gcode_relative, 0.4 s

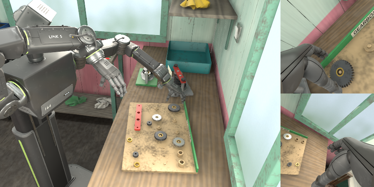R 425 8 416, 0 0 -100, 100 0 0, 81, tips 13 -10 103, 18 89 104, 3 90 105, -11 90 102, -24 88 86. L 523 485 75, 0 0 -100, -95 -30 0, 79, tips 12 7 104, 20 -86 105, 5 -85 105, -8 -33 55, -17 -32 50. Base. Camera 836 -567 883, -38 73 -57, 89 46 0

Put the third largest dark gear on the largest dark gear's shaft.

T1 G91 G1 X-0.3 Y0.1 Z0.1
T2 G91 G1 X0.6 Y-0.8 Z-0.7
